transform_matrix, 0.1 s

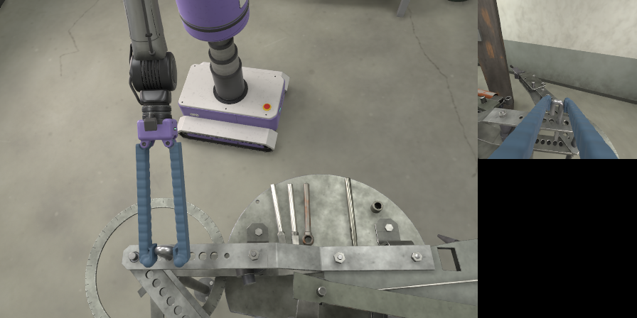R 202 -1035 1081, 19 -85 -50, -98 -22 1, 45. Camera 476 -1116 1894, -18 39 -90, 97 23 -10
matrix: 0.116 -0.975 0.189 0.202 -0.484 -0.221 -0.847 -1.035 0.868 0.007 -0.497 1.081; gripper: 0.045

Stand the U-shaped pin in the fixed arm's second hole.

matrix: 0.119 -0.975 0.188 0.202 -0.489 -0.222 -0.843 -1.035 0.864 0.008 -0.504 1.060; gripper: 0.035
